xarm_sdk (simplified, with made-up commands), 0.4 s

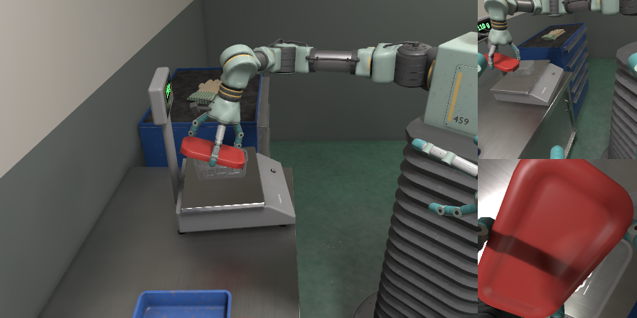R 539 -478 1098, 31 -15 -94, -61 -79 -8, 125, tips 0 -72 147, 61 35 147, -61 35 147. L 420 61 1230, -30 -94 -16, -91 24 33, 142, tips 0 82 147, 71 -41 147, -71 -41 147. Camera 1063 292 1613, -53 -68 -51, -76 64 -5
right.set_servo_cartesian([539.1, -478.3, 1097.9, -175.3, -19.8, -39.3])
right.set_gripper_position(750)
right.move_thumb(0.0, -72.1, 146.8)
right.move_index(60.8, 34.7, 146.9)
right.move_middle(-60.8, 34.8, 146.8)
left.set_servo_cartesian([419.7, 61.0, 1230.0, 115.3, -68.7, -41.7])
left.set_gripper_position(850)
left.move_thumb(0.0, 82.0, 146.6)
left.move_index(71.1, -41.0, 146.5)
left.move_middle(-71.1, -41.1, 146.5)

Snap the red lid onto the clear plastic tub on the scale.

right.set_servo_cartesian([465.4, -534.8, 1071.4, -177.0, -9.5, -37.2])
right.set_gripper_position(661)
right.move_thumb(0.0, -67.7, 147.7)
right.move_index(55.6, 30.1, 147.9)
right.move_middle(-55.7, 30.2, 147.8)
left.set_servo_cartesian([418.9, 60.4, 1230.4, 115.4, -68.8, -41.7])
